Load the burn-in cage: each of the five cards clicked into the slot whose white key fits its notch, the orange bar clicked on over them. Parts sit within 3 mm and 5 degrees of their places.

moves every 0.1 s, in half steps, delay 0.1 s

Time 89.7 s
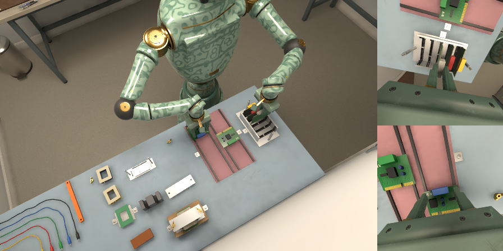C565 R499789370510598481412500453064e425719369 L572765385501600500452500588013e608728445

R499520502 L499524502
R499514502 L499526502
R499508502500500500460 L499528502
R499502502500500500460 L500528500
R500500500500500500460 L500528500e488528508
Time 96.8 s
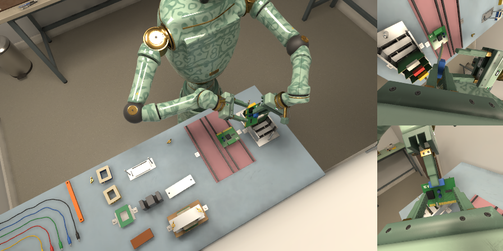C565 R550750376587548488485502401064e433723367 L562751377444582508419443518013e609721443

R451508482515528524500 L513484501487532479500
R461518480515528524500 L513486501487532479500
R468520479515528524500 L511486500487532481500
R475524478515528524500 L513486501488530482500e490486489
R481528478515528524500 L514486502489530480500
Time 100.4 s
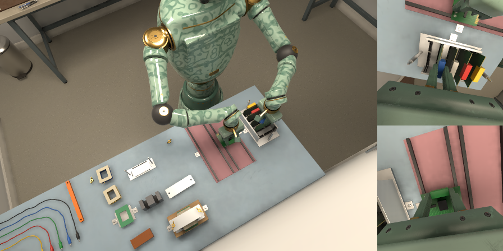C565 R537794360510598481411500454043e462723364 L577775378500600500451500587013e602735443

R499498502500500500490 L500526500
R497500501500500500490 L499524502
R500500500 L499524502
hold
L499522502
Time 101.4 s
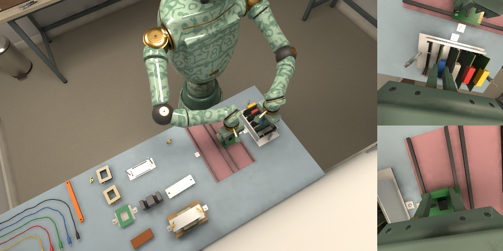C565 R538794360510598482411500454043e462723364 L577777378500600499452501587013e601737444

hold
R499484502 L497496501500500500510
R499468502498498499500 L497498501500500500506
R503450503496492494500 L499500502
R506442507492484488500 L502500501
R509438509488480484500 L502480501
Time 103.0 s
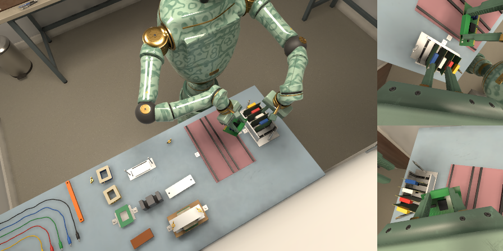C565 R546763367556579473444512418043e446717363 L574753377477597510427476564026e605717439

R520474518486476478500 L491472500512470518500
R522476519487476479500 L489476500513470519500e502496501
R523476517487476479500 L487480499513470519500
R525480518487476479500 L487484499513470521500
R524482520486476478500 L489486500512470518500
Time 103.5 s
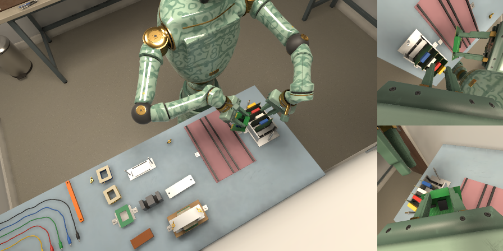C565 R552758371573565478463510408043e442720364 L572748377460591512419459542026e606715439

R526484520486476478500 L486492502512470518500
R527486519487476481500 L484496502512470518500
R524490515489478484500 L485502500511474516500
R520492513491482485500 L488504501508478512500
R513494510494490489500 L490504502505486509500
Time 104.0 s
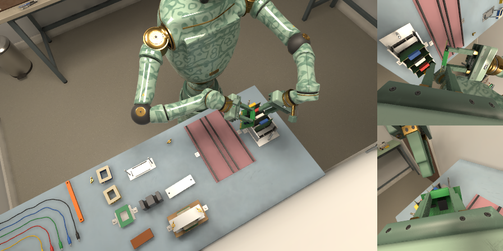C565 R558754375586549488485503401043e441724366 L568746377443582508419443515026e609718442

R509496509496494494500 L493504501503492508500
L496502500
R502500501498498499500 L497502501500498500500
L499500502
L499500502500500500500
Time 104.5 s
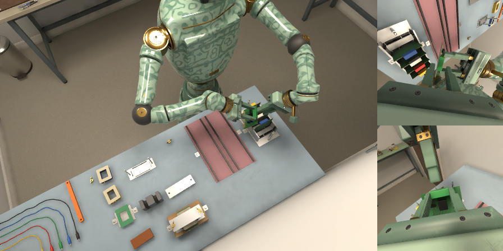C565 R561753377589544492491500400043e441725366 L567747377439579506422438507026e610720443

hold
hold
L490510502499498502500
L481522504497496501500
L476528505
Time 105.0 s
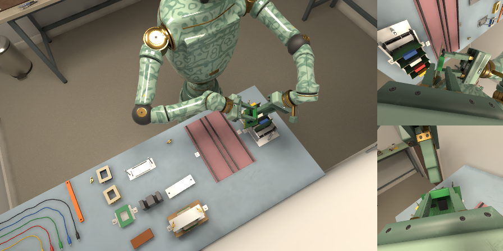C565 R561753377589544492491500400043e441725366 L566748377438578505422438507026e610721443

L479524504
L484516502
L490508502
L495504502
hold
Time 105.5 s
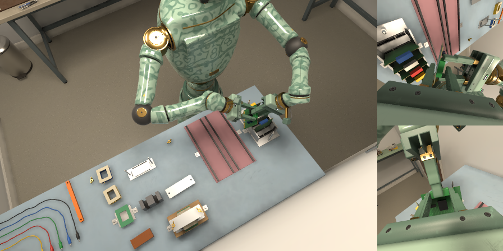C565 R561753377589544492491500400043e441725366 L561753377438578504422438506026e609725444

hold
L500498500500500500474
hold
hold
hold
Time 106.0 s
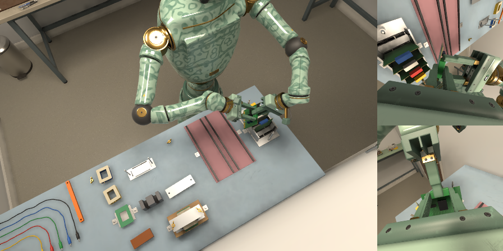C565 R561753377589544492491500400043e441725366 L561754377438578504422438506013e609725444

R499500502500500500515
hold
hold
hold
R496496500500500500506
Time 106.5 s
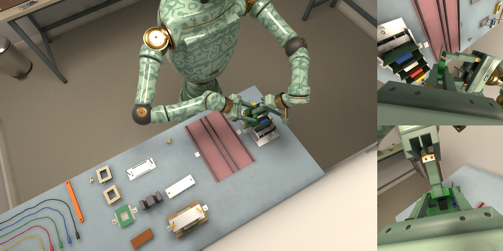C565 R561754377589544492491500400058e441725366 L561754377438578504422438506013e609725444

R473488501502502501500 L502494501497508497500
R446480502505504504500 L504488500493514490500
R418478498510512513500e434452506 L505482498491522485500
R400482493514518522500 L508482497490528483500
R394486488516522527500 L512482497488530482500
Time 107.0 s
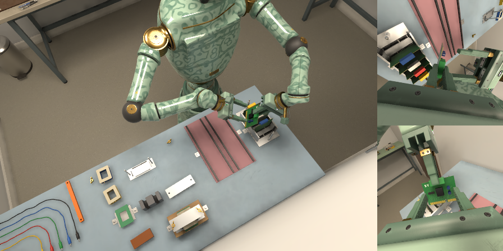C565 R548750376586549489485504401064e433720367 L562751377445583507419444518013e608722442

R395492486517524530497 L515484496487532481500
R399498481517524530500 L515484496487530479500
R400502479518524528500 L515486496489530480500
R401504478518524528500 L516486494488530482500
R401506478518524528495 L518486495488530482500
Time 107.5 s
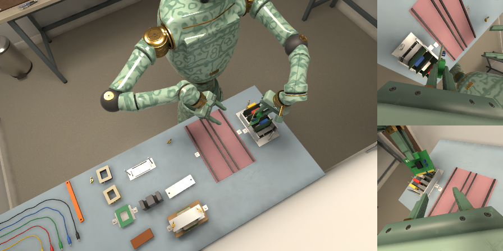C565 R522749372569570482463512408061e414708373 L566748375462592511420462546013e604715438

R400508473517524530500 L518488495487532479500
R398510472517522530500 L518490495489532480500
R397510470517522530500 L518492493488530482500
R396512467518524528495 L520494494488530482500e494502495
R395514466518524528500 L520496494487530481500
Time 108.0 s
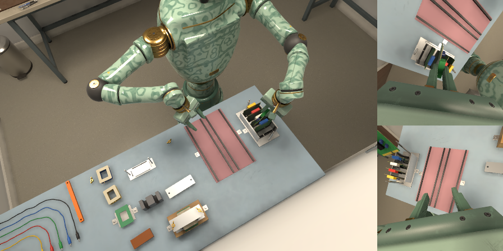C565 R496751364545587482441514420051e401703383 L571745374481598508431481570013e602711435

R393516465517524530497 L520500494488530482500
R390514462517524530500 L524506491488530482500
R387514458518524528500 L526518492488528482500
R386516456516522527500 L528540491492518488500
R387516454515522526495 L527560493
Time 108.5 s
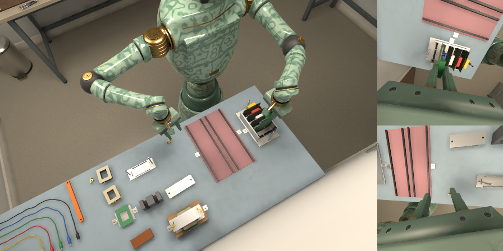C565 R465756353517598491422508438048e392702393 L578749371500600500451500587013e601716436

R387516454515520524500 L518564493
R389516455513518521500 L508552497500500500500
R390516453509512515500 L503536499
R390514451506508511495 L502524501
R392512452 L499516502
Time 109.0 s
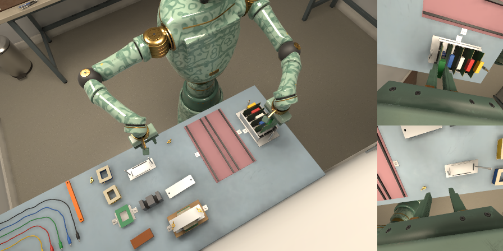C565 R437760341502600500414501449038e390702396 L581762370500600500452500588013e600725437

R397510452501502503497 L499508502
R406506456
R421504461
R440502469
R456502476499500502495 L502500501
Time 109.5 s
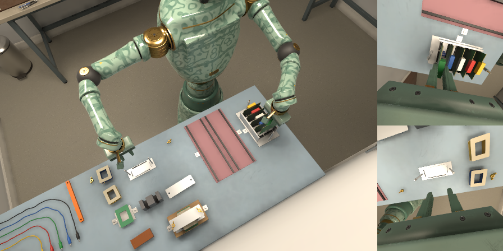C565 R416761332501600501413501450035e389702398 L581763370500600500452500587013e600726437

R473500486
R484498493
R493498497
hold
R500500500
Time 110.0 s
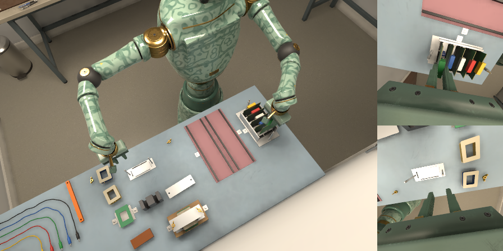C565 R411761329500600501413500450030e389702397 L581763370500600500451500587013e599726437

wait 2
L497506501498500499500
L497512501496502498500
L499518502
L499520502
L499524502
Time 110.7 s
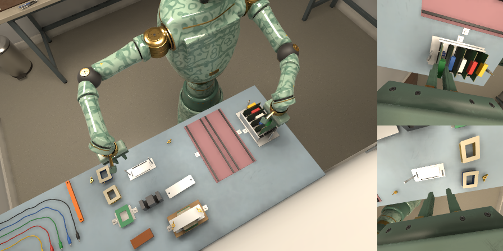C565 R411762328500600501413500450030e389702397 L581765370501600499452501588013e599728438

L500526500
L500526500
L499526502
L499528502
L500528500
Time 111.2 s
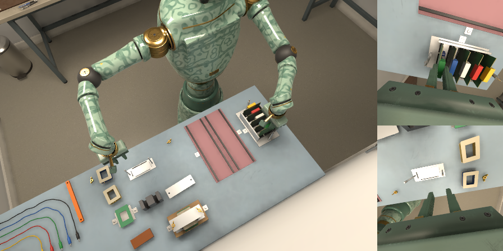C565 R411762328500600501413500450030e389702397 L581772370501600499452501588013e598732439

L500528500
L499524502
L499520502
L499524502
hold
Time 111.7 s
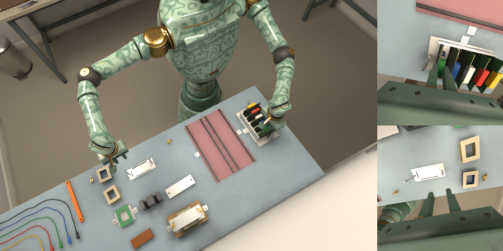C565 R410761329500600500413500450030e389702397 L581778370501600498452502588013e597734440

L500520500
L499508502
L499496502
L499494502
hold
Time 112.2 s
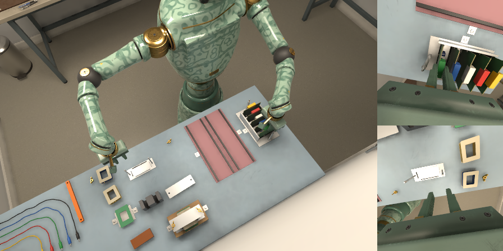C565 R411762328500600501413500450030e389702397 L581778370501600499452501588013e597734440

hold
hold
L497496501500500500510
L497496501500500500506
L499498502
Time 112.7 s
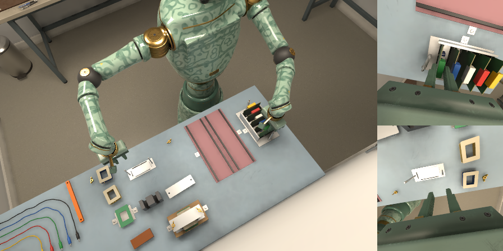C565 R411761328500600501413500450030e389702397 L580777370500600499452501588021e597734440

L502498501
L502482501
L501460503
L506444507
L515440515499500502507
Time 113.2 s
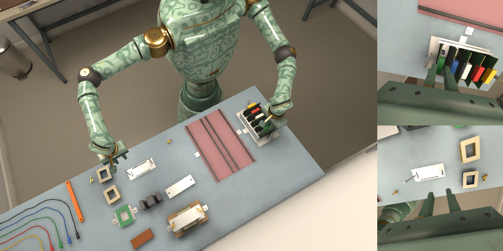C565 R411762328500600501413500450030e389702397 L581772370501600499452501588019e598732439

L535442535496500509500
L554450557492500518500e573502561
L566464569488500527500
L569480572485500533500
L568494570485500535500
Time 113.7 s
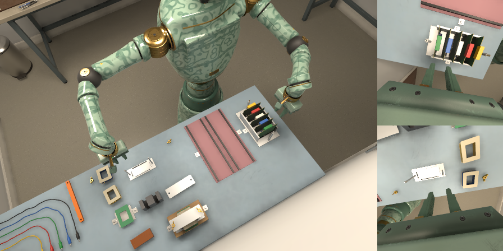C565 R411762329500600501413500450030e389702397 L592759382487599491452501588026e613730450

L561500564485500535500
L548504550486500531500e524538579
L533504534487500525500
L518504519493498516500
L509500510496500509500
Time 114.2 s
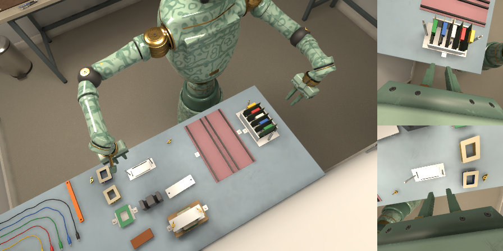C565 R411762329500600501413500450030e389702397 L605759395462590478452501588026e623739472

L503500503498500505500
hold
hold
hold
B500498500
B500493500
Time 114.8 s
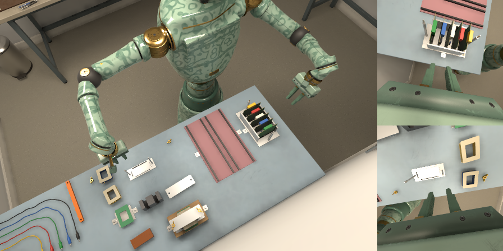C565 R411762329500600501413500450030e389702397 L605760396459588477452500587026e623740474

B500486500
B499478500
B499470500
B499463500
B499458500
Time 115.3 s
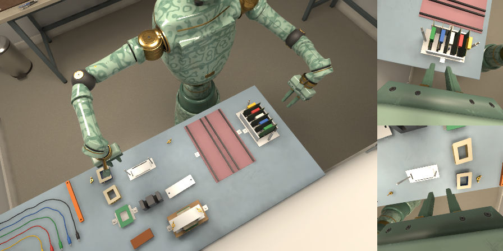C565 R403761325500600500413500450030e382702393 L598760392459588477452500587026e615740470

B498453500
B498449500
B498448500
B499445499
B499446499
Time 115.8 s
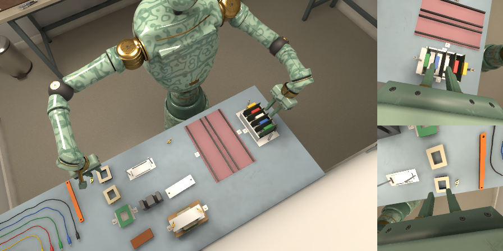C565 R381761313500600500413500450030e360702381 L576760380459588477452500588026e594740458

B499447500
B498450500
B498453500
B499458500
B499463500
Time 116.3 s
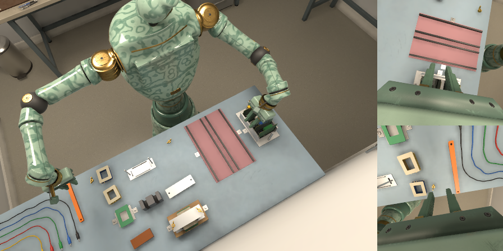C565 R358762300500600501413500450030e337702369 L552760367459588477452500588026e570740446

B499470500
B499478500
B500485500
B500493500
hold
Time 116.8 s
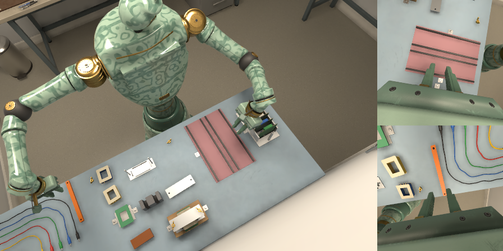C565 R345762293500600501413500450030e324702362 L540760360459588477452500588026e558740439

hold
hold
hold
hold
hold
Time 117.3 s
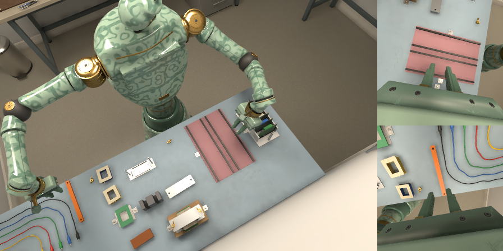C565 R345762293500600501413500450030e324702361 L540760360459588477452500588026e557740438

hold
R500522500
R501550498
R502576496500498500500
R502586495
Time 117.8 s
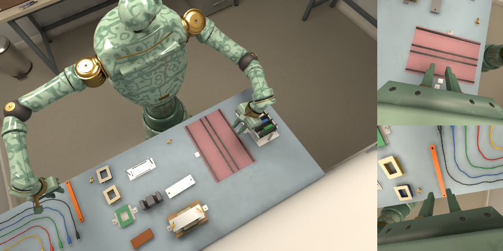C565 R345768293500600501413500450030e325703360 L540760360459588477452500588026e557740438

R502580496
R501564498
R500544500
R500528500
R500514500
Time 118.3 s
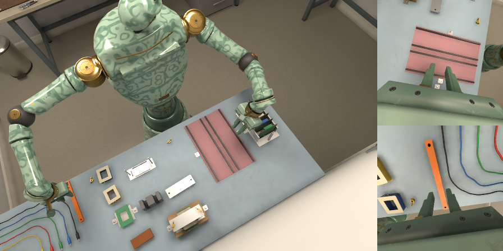C565 R345785292500600501414500449030e327706357 L540760360459588477452500588026e557740438

hold
R499500502498500499500
hold
hold
hold
